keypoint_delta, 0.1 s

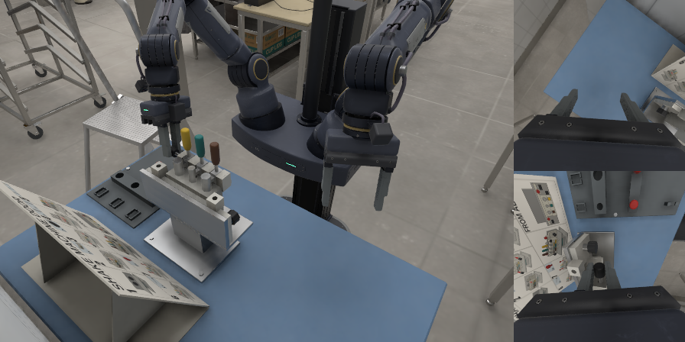R -200 513 663, 3 94 -33, 57 25 78, 20. L 168 444 431, -4 94 -34, -99 0 11, 80. Base. Camera 710, 0 66 75, 100 0 0

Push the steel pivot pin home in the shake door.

R511499491512505515490495484 L500500500 B500500500
